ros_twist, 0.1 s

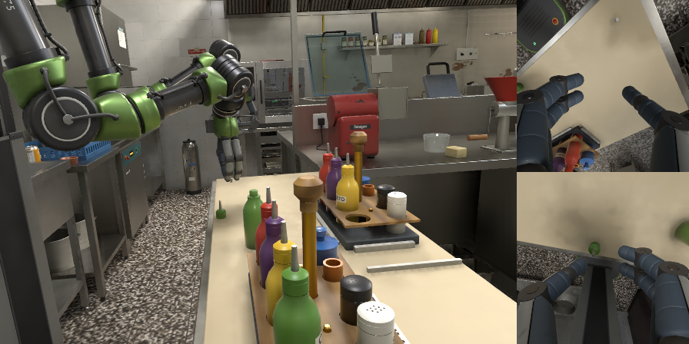R 426 66 1034, 0 -1 -100, 28 -96 1, 37, tips 0 -28 145, 12 27 147, -12 27 146. L 490 348 1107, 0 0 -100, 68 74 0, 47, tips 0 33 146, 12 -31 147, -12 -31 146. Base. Camera 415 -814 1238, 9 97 -23, 99 -11 -5

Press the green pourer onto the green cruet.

right_twist: {linear: {x: -0.028, y: 0.006, z: -0.115}, angular: {x: 0.00, y: 0.00, z: 0.00}}
right_gripper: {position: 0.037}
right_thumb: {thumb_x: 0.000, thumb_y: 0.000, thumb_z: 0.000}
right_index: {index_x: 0.000, index_y: 0.000, index_z: 0.000}
right_middle: {middle_x: 0.000, middle_y: 0.000, middle_z: 0.000}
left_twist: {linear: {x: 0.000, y: 0.000, z: 0.000}, angular: {x: 0.00, y: 0.00, z: 0.00}}
left_gripper: {position: 0.047}
left_thumb: {thumb_x: 0.000, thumb_y: 0.000, thumb_z: 0.000}
left_index: {index_x: 0.000, index_y: 0.000, index_z: 0.000}
left_middle: {middle_x: 0.000, middle_y: 0.000, middle_z: 0.000}
cmd_vel: {linear: {x: 0.000, y: 0.000}, angular: {z: 0.00}}
